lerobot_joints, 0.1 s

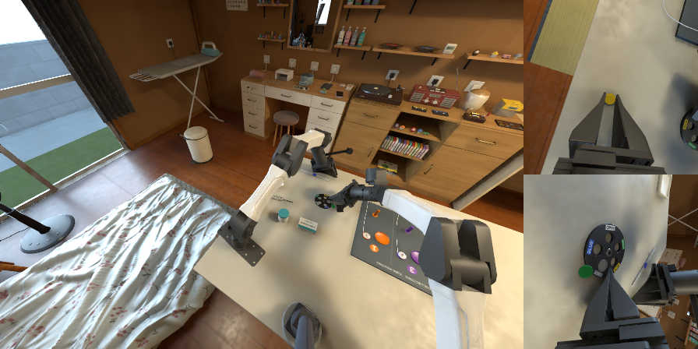R joints 36 53 67 22 60 53, 462 132 15, 15 71 -69, 6 68 73, 0. L joints 0 63 44 65 61 111, 614 180 17, 14 -48 -86, -95 -31 2, 17. Camera -99 53 647, 53 46 -71, 66 -75 0
{"right_j1.pos": 35.9, "right_j2.pos": 53.2, "right_j3.pos": 66.9, "right_j4.pos": 21.8, "right_j5.pos": 60.5, "right_j6.pos": 53.4, "right_grip.pos": 0, "left_j1.pos": 0.2, "left_j2.pos": 62.7, "left_j3.pos": 43.5, "left_j4.pos": 64.6, "left_j5.pos": 61.1, "left_j6.pos": 110.6, "left_grip.pos": 23}

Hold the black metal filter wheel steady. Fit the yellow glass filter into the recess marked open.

{"right_j1.pos": 35.9, "right_j2.pos": 53.2, "right_j3.pos": 66.9, "right_j4.pos": 21.8, "right_j5.pos": 60.5, "right_j6.pos": 53.4, "right_grip.pos": 0, "left_j1.pos": -0.1, "left_j2.pos": 53.3, "left_j3.pos": 57.7, "left_j4.pos": 59.2, "left_j5.pos": 57.4, "left_j6.pos": 109.3, "left_grip.pos": 21}
